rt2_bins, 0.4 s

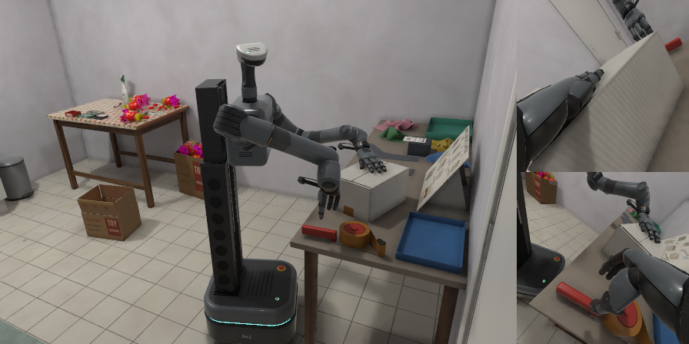R 356 -336 119, -11 3 -99, 26 97 0, 54, tips 17 12 124, 27 81 125, 6 82 124, -16 82 121. L 548 -2 99, 12 -42 -90, -25 86 -43, 28, tips 59 -103 74, 33 -143 96, 6 -152 99, -22 -144 96. Base. Camera 325 -1570 820, -15 90 -40, 99 14 -5

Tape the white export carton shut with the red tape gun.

0 122 125 111 128 128 128 112 128 128 128 128 128 128 128 128 128 128 128 128 128 128 128 128 128 128 188 127 128 127 127 128 128 128 129 129 128 128 128 128 128 128
